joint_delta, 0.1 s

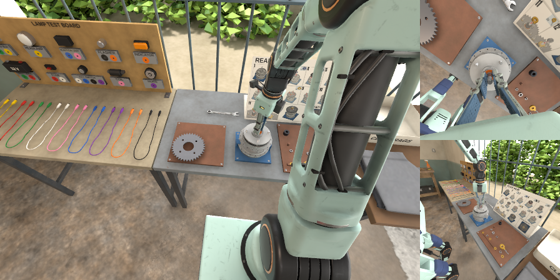R joints -3 27 -4 114 3 39 -59, 469 -5 138, 0 0 -100, 83 -56 0, 16. Torso joints 414. Base. Camera -11 143 710, 57 6 -82, 11 -99 0

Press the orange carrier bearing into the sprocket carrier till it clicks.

R502517502500502485498500 T499 B500500500
